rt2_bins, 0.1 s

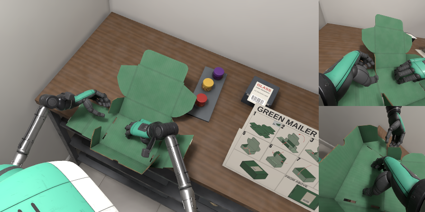R 476 71 16, 0 1 -100, 10 100 1, 78, tips 15 -1 124, 21 91 125, 4 94 125, -13 94 121, -28 95 107. L 515 245 72, 7 -76 -65, -100 -10 0, 36, tips 15 -21 124, 21 -72 125, 4 -73 125, -13 -73 122, -28 -75 109. Base. Camera 39 -180 1124, 48 19 -85, 45 -89 5

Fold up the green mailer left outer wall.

0 128 128 128 128 128 128 51 128 128 128 128 128 128 128 128 128 128 128 128 128 128 128 137 134 134 136 132 131 158 128 128 128 128 128 128 128 128 128 128 128 128 128 128 128 128 128 128
